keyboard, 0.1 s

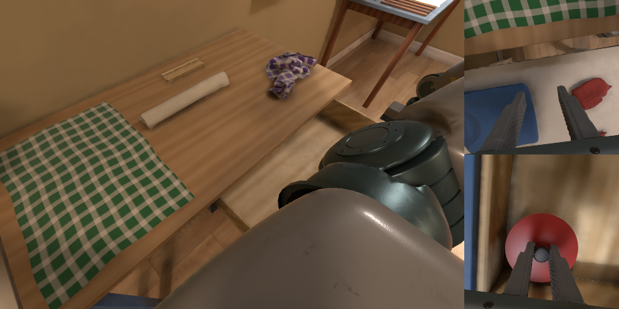R 521 600 450, 0 100 0, -69 0 72, 22. L -620 385 96, 0 100 0, 68 0 -73, 50. Base. Head -43 54. Camera 1367, 0 81 58, 100 0 0

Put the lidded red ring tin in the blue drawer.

R> f2 x10
